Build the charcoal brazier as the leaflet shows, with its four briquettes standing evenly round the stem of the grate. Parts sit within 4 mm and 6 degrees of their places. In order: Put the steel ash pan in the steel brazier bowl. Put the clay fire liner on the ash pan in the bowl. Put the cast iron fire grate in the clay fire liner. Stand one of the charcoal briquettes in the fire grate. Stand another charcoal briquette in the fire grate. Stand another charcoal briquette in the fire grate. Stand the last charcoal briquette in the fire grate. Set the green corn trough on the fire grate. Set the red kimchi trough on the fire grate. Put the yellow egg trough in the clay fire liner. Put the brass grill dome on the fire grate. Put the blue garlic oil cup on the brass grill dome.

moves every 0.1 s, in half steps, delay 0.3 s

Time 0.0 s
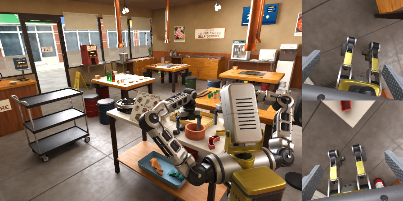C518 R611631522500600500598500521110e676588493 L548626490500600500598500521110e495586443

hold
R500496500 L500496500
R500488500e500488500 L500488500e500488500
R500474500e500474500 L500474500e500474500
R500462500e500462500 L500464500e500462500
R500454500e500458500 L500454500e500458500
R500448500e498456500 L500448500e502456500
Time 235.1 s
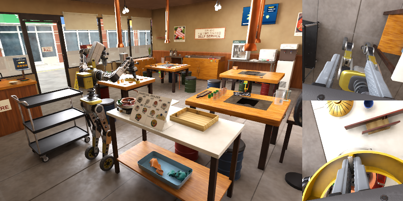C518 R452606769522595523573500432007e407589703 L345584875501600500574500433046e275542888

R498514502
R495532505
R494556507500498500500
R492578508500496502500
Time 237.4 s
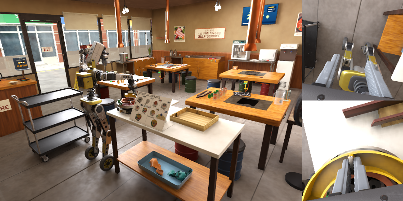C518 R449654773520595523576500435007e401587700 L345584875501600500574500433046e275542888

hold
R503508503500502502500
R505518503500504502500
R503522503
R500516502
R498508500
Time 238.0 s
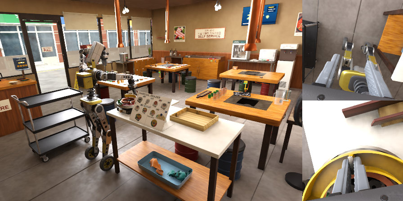C518 R449656773520595523575500434007e403587700 L345584875501600500574500433046e275542888

hold
R500500500
hold
hold
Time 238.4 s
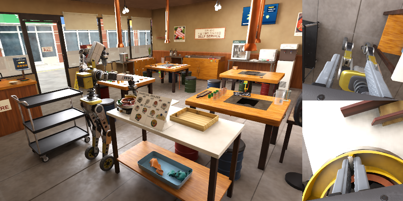C518 R449658773520595523575500433007e403587701 L345584875501600500574500433046e275542888

R502502502498500500500
R502506502
R502508500
R500508500
R498508498
R497506497
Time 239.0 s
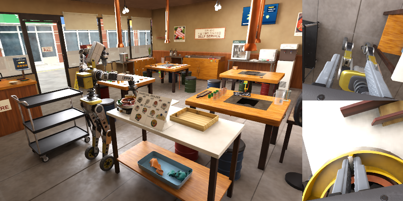C518 R450659774520595522575500433007e404587701 L345584875501600500574500433046e275542888

R497504497
R498506500
R500508500
R500508500
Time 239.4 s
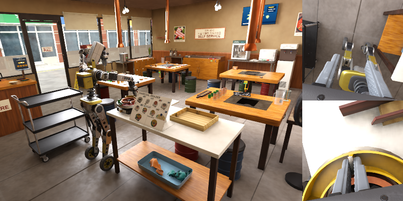C518 R449661773520595522575500433007e404587701 L345584875501600500574500433046e275542888

R500508500
R500510500
R500512500
R500510500
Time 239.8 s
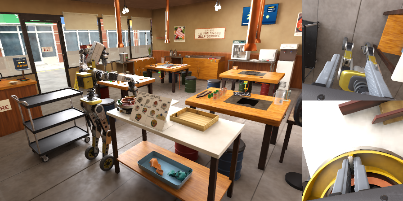C518 R449663773520595522575500433007e405587701 L345584875501600500574500433046e275542888

R500508500
R500508500
R500508500
R500506500
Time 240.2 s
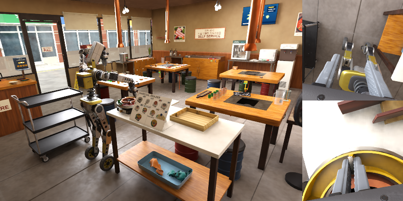C518 R449665773520595522575500433007e406588702 L345584875501600500574500433046e275542888

hold
hold
R498502500500502500511
hold
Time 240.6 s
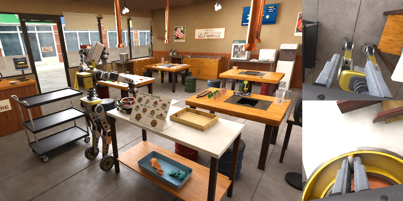C518 R450667773520595522575500433007e406588702 L345584875501600500574500433046e275542888

R500502500500500500500
hold
R500492500
R500478500
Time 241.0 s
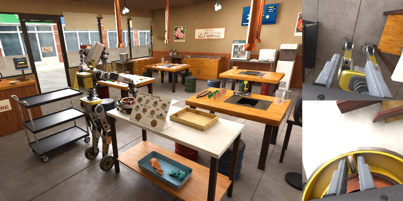C518 R449667773521595522574500433018e406588702 L345584875501600500574500433046e275542888

R504458501
R511440507500498500500
R534442524500490500540
R567466550498480502540
R590492572498474502540
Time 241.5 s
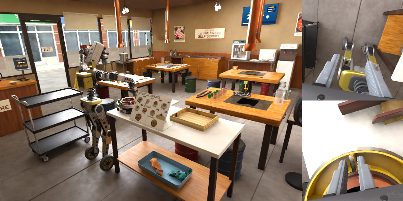C518 R450663773521595522574500433018e405587702 L345584875501600500574500433046e275542888

R595506581498472502513
R587512585498472502500
R582516590498474500500
R577522595498474500500e567542603
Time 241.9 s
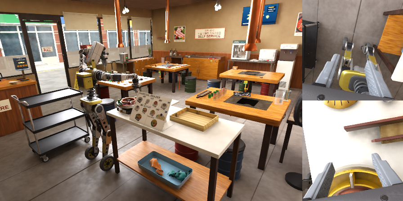C518 R462655783517596524582500443067e416592709 L345584875501600500574500433046e275542888

R573528596498476500500e555538611
R565528595498478498500e544532613
R552536586498480498500
R543534573498482498500
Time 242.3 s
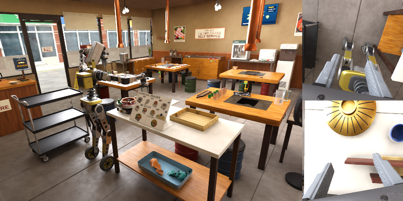C518 R480658802510596525592501461070e433603729 L345584875501600500574500433046e275543888

R532536558498486498500
R522534540498492498500
R512530519
R506520508500498498500
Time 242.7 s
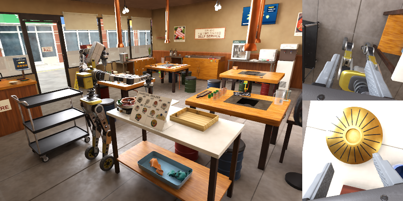C518 R491665820506597526597501475070e440610752 L345584875501600500574500433046e275543888

hold
hold
R500500498
hold
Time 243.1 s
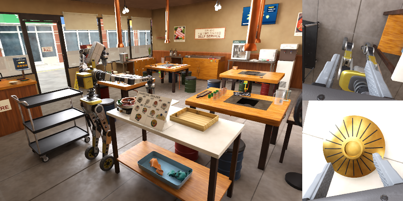C518 R494671826505597525598500480070e441612761 L345584875501600500574500433046e275543888

hold
R501512506
R502528511
R503546515
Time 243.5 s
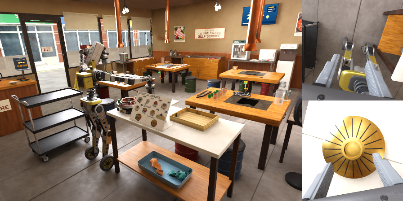C518 R494671826505597526598500480070e441613761 L345584875501600500574500433046e275543888

R502556517
R503554515
R503544513
R502530509
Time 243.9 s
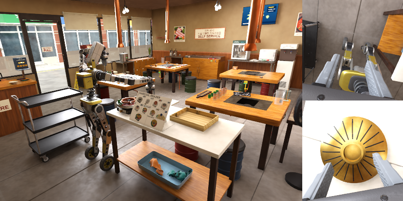C518 R495676828505597526598500480070e440615764 L345584875501600500574500433046e275543888

R501520506
R502512502
hold
hold
